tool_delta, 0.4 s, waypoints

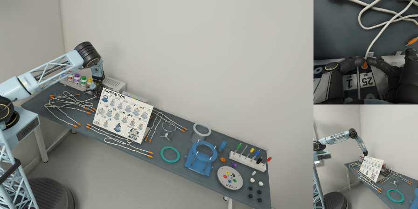R -335 1169 1469, -10 96 25, -93 -18 32, 2, tips 0 -15 159, 30 113 166, 0 11 162, -30 115 165. Base. Camera 2015, 11 62 78, 98 -17 0

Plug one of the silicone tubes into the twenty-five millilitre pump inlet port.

R502501499500499500505t500496499i500510492m500506498r500509492 B500500500
